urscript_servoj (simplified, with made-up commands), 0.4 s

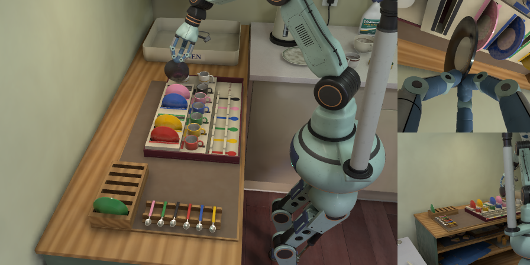R joints 32 29 82 33 59 -135, 562 -221 204, 36 28 -89, -1 96 29, 0, tips 0 -11 147, 3 4 144, -4 4 145. Torso joints 304. Base. Camera 315 1126 940, 9 -77 -63, -99 -12 0
servoj([0.5555, 0.5005, 1.4313, 0.5835, 1.0261, -2.3569])
rq_move(255)
set_thumb([0.000, -0.011, 0.147])
set_index([0.003, 0.004, 0.144])
set_middle([-0.004, 0.004, 0.145])
set_torso([0.304])
set_base([0.000, 0.000, 0.0000])

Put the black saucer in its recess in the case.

servoj([0.5752, 0.5552, 1.4547, 0.6092, 0.9665, -2.4245])
set_thumb([0.000, 0.000, 0.141])
set_index([-0.004, -0.003, 0.138])
set_middle([0.004, -0.003, 0.138])
set_base([0.000, 0.000, 0.0001])
